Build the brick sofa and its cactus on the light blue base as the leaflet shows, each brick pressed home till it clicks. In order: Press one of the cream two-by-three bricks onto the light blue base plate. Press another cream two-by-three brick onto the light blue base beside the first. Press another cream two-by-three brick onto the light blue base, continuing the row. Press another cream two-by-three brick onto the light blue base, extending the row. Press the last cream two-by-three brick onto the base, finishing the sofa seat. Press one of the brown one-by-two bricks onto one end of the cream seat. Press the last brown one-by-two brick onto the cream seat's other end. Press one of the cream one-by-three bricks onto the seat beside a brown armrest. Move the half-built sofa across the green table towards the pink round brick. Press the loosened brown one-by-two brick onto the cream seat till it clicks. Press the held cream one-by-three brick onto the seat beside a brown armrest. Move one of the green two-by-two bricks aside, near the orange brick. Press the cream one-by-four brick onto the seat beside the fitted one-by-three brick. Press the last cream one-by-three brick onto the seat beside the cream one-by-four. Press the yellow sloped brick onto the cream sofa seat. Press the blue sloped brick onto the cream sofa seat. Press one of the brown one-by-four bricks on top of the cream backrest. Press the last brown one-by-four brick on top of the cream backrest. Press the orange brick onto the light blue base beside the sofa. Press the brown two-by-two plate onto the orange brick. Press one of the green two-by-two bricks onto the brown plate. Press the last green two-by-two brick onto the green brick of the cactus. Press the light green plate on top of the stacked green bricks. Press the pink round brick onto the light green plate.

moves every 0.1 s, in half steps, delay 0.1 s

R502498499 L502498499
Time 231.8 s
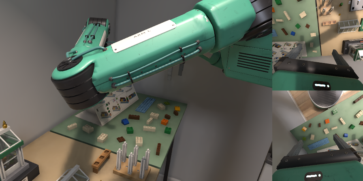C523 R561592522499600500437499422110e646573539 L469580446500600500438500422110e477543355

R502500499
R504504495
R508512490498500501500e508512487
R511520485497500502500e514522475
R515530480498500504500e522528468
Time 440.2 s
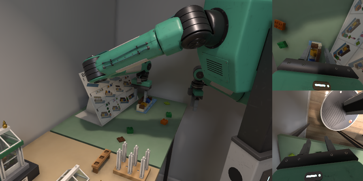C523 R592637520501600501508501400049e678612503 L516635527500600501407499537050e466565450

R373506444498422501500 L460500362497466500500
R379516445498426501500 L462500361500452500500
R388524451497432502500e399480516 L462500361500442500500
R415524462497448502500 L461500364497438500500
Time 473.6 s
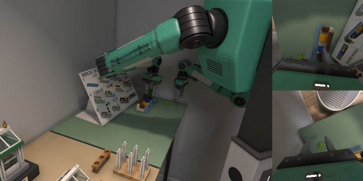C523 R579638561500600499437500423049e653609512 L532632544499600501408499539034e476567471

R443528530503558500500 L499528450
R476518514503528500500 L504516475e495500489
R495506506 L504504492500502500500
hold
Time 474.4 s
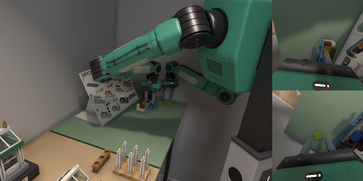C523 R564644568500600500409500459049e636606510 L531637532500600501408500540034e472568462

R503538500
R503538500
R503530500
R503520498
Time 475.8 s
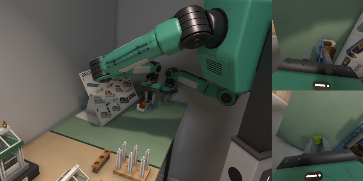C523 R565654568499600501409499459031e637607509 L531637532500600500409500540034e472568463

R500452500500498500500
R495416503500494500500
R483394507500486500500
R450404520499462498500
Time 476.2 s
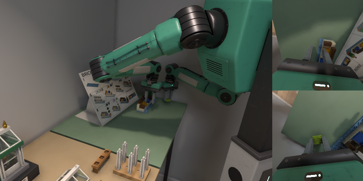C523 R564645569499600501410499457031e637606510 L532637532500600500409500540034e472568463

R418432536499436498500
R398464546499422498500 L502500499
R396488546498420501500
R418500536500436503500
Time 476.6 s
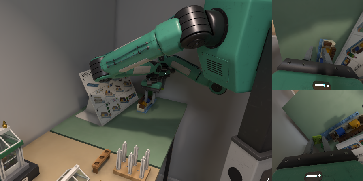C523 R549630575500600500433500425031e625594524 L531638532500600500408500540034e472568462

R446504523500456503500
R474504511501476502500
hold
hold
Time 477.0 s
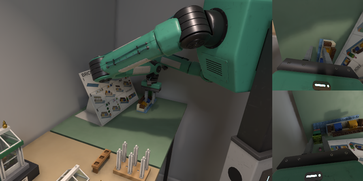C523 R535631581500600500463500407031e615581532 L531638532500600500409500540034e472568462

R504500499
hold
hold
R505512497
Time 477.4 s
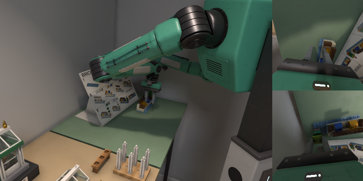C523 R535631581500600500463500407031e615582532 L532638532500600500409500540034e472568462

R506524498501500502500
R504524499
R501514502
R501504502
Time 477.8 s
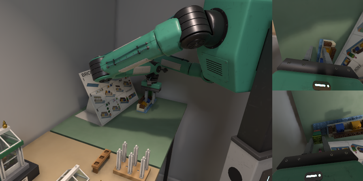C523 R535635581499600500463500407031e615583531 L532638532500600500408500540034e472568462

R504502502
R503502498
R503502493
R501502492
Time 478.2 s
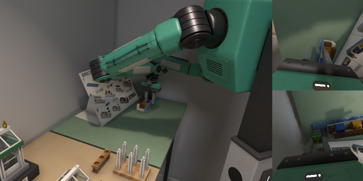C523 R535635581499600501463500407031e615582531 L531638532500600500408500540034e472568462

hold
hold
hold
R503512498
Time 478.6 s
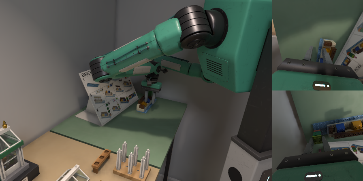C523 R535635581499600501463501407031e615583531 L532638532500600500409500540034e472568462

R505520497
R505522497
hold
R503510498
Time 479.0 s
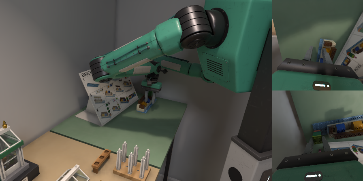C523 R535636581499600501463501407031e615582531 L532637532500600501409500540034e472568462

R503502498498500501510
R503500498500500500507
R503498498500500500500
hold
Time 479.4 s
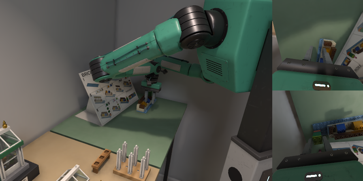C523 R535637581499600501463500407038e615583531 L531638532500600500408500540034e472568462

hold
hold
hold
R504478499
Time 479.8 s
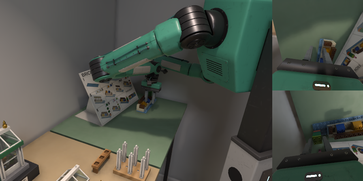C523 R535636580499600501463500407038e615583531 L532637532500600501408500540034e472568462

R514460495500500500522
R555466484
R598486473 L503496500
R626498468 L501486516
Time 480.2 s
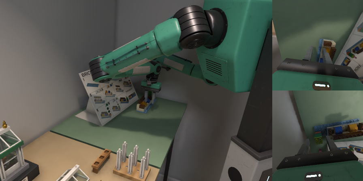C523 R542631579499600501463500407060e619586530 L531638532500600500409500540034e472568462

R632500466499498498500 L499476537
R632502459499490498500 L492468569
R625502449499480498500 L488466598
R621502435497470500500 L487472621
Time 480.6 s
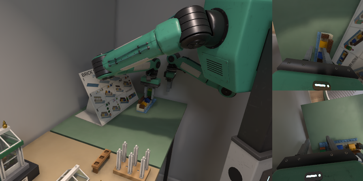C523 R569630571499600501468501405060e643601525 L530633543500600500409500540034e473567468

R616502424497462500500 L487484628
R606510421499462498500 L487492628
R597520425498464497500 L484496628e566480591
R574528441498472497500 L473502622e567476585
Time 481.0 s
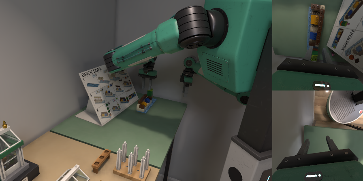C523 R591632556499600501492501400060e668608517 L527630570500600500409500540034e483565485

R549528461499482498500 L457512610e568478577
R523518481 L442542577
L432566545
R499500496 L438566523
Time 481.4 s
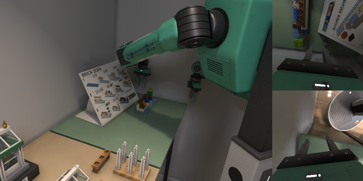C523 R600636550500600500503500400060e681609512 L517636590500600499409501540034e497561500

L458546513
L479524505
hold
hold
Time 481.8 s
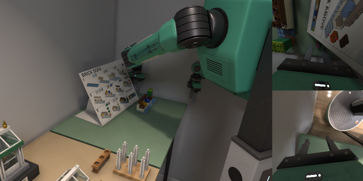C523 R600636550500600500503500400060e681609512 L510645593500600500409500541034e503563503

hold
hold
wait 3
R499498498
hold
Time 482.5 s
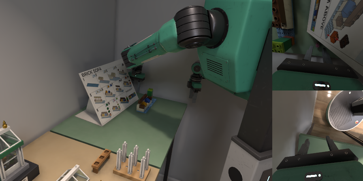C523 R600636550500600500503500400060e681609512 L510645593500600500409500540034e503563503

hold
hold
L500510497
L501524494
L501534494
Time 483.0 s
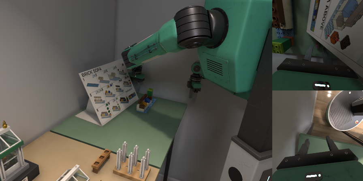C523 R600636550500600500503500400060e681609512 L510646592500600500409500540034e503563503

L502532499
L502526499
L500516497
hold
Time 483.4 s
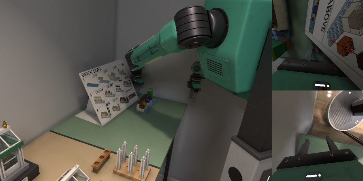C523 R600636550500600500503500400060e681609512 L510653592500600500408500540034e507565504

hold
L500498497500500500474
hold
hold
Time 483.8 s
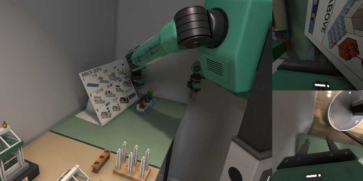C523 R600636550500600500503500400060e681609512 L510654592500600500409500540015e508566505

hold
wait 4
L501496494
hold
hold
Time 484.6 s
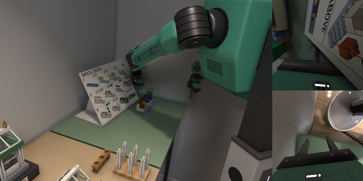C523 R600636550500600500503500400060e681609512 L510654592500600500409500540015e508566504

hold
L502496499
L502492499
L502476496
L501456494
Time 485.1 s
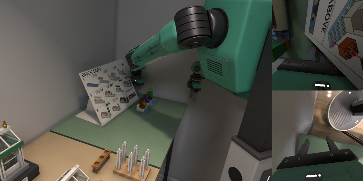C523 R600636550500600500503500400060e681609512 L510653592500600500409500540015e508566504

L503424493
L513400491e453464492
L539396483500498500500
L567414470
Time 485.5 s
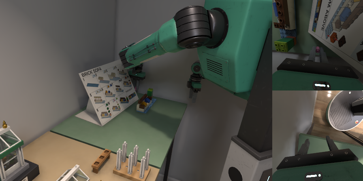C523 R600636550500600500503500400060e681609512 L511639591500600501409499540015e499561501

L587446457499496498500
L590478447497496500500
L572502450497496500500
L550510463
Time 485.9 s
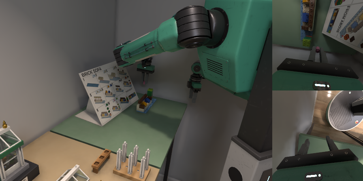C523 R600636550500600500503500400060e681609512 L527627584499600500408499538015e493561497

L522508480
hold
hold
hold
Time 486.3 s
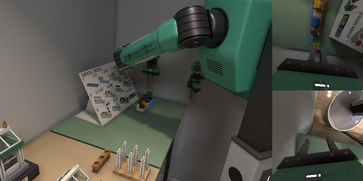C523 R600636550500600500503500400060e681608512 L533629579500600500407500537015e493563496

hold
L500512497502498499500
L499524496
L500524497e507506503
L501514502e507500507
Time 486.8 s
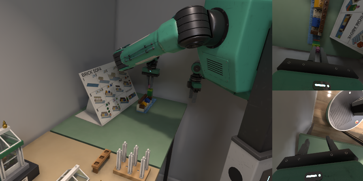C523 R600636550500600500503500400060e681609512 L533631579500600500407500536015e493564495

L500504500
L501500494
L500500497
L502500503
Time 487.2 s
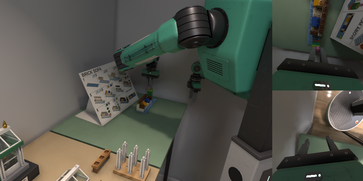C523 R600636550500600500503500400060e681609512 L533633579500600500407500536015e494565495

L501500504
hold
hold
L502498499
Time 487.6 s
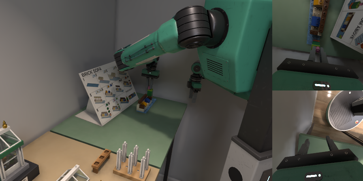C523 R600636550500600500503500400060e681609512 L533634580500600500407500536015e494565496

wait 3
L502500499
hold
hold
L502506499
L502514496
L502514496
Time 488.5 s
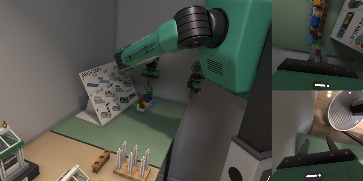C523 R600636550500600500503500400060e681609512 L533634580500600500407500536015e495565496

hold
L500504497
L500498497500500500510
L500496497500500500507
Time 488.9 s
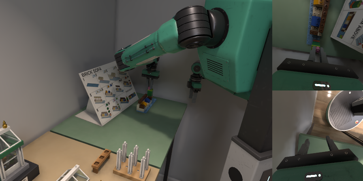C523 R600636550500600500503500400060e681609512 L533635580500600500407500536015e495565496

hold
hold
hold
hold
hold
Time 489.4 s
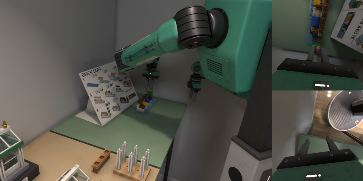C523 R600636550500600500503500400060e681609512 L533634580500600500407500536022e495565496

L502478499
L503452498500500500538
L506420491
L512404479
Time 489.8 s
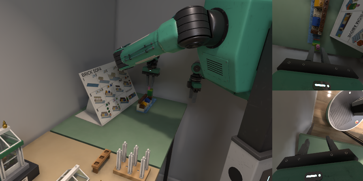C523 R600636550500600500503500400060e681609512 L534628580500600500407500536034e494563496

L528414453e470474492
L547448428e473490482
L546480429
L535500449
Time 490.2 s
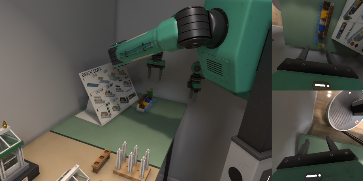C523 R600636550500600500503500400060e681609512 L541613569500600501407500536060e487559494

L518508473
L508504490
hold
hold
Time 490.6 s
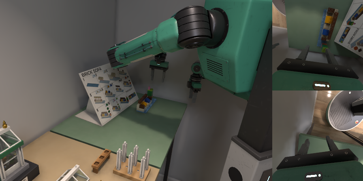C523 R600636550500600500503500400060e681609512 L544614565500600501407500536060e486561491

hold
hold
hold
hold
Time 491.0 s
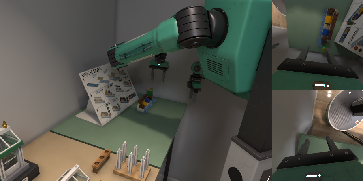C523 R600636550500600500503500400060e681609512 L544614565500600500407500536060e486561491

hold
hold
hold
hold
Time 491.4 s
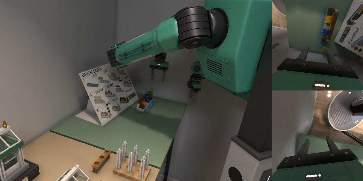C523 R600636550500600500503500400060e681609512 L544614565500600500407500536060e486561491

done
